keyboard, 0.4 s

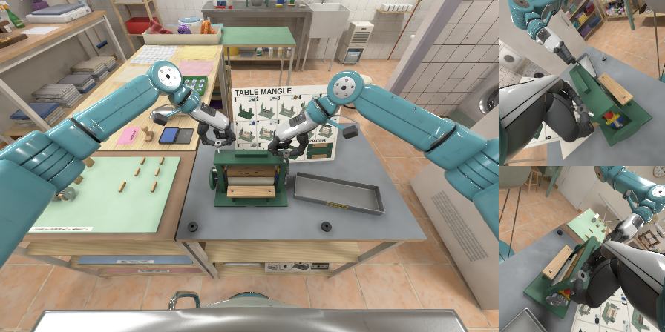R 104 391 366, 0 100 0, -100 0 0, 9, tips 17 29 106, 18 62 108, 6 44 70. L -93 391 408, 0 100 0, -100 0 0, 8, tips 18 -30 106, 18 -62 108, 6 -44 69. Base. Head 0 50. Camera 595, 0 77 64, 100 0 0

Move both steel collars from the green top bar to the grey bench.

R> d19 r18 s35 x2 middle 0 0 -2 L> a18 r18 s36 x8 middle 0 0 -4
